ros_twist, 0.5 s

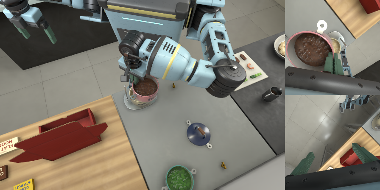R 310 -379 339, 0 0 -100, 0 100 0, 110. L 338 17 209, 0 -1 -100, -32 -95 1, 3. Base. Camera 719 149 817, -46 -12 -88, -24 97 -1

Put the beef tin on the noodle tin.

right_twist: {linear: {x: 0.000, y: 0.000, z: 0.000}, angular: {x: 0.00, y: 0.00, z: 0.00}}
right_gripper: {position: 0.110}
left_twist: {linear: {x: -0.113, y: -0.049, z: 0.001}, angular: {x: 0.00, y: 0.00, z: -0.58}}
left_gripper: {position: 0.000}
cmd_vel: {linear: {x: 0.000, y: 0.000}, angular: {z: 0.000}}
